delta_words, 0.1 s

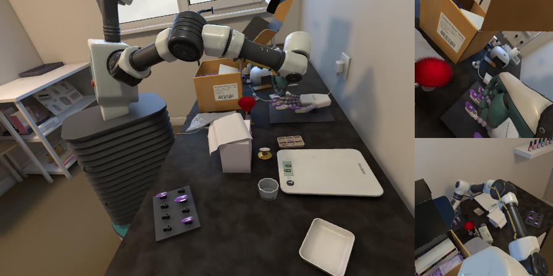R 217 362 778, 4 100 5, -9 -5 100, 1, tips 18 35 106, 19 56 108, 7 44 65, -10 42 58, -22 41 53. Base. Camera 1195, -9 55 83, 99 16 0

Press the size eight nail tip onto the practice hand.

R right 14 down 1 away 27 cw 5 tipleft 1 close 1t500503499i501496497m500500500r500500500l500500500 B500500500
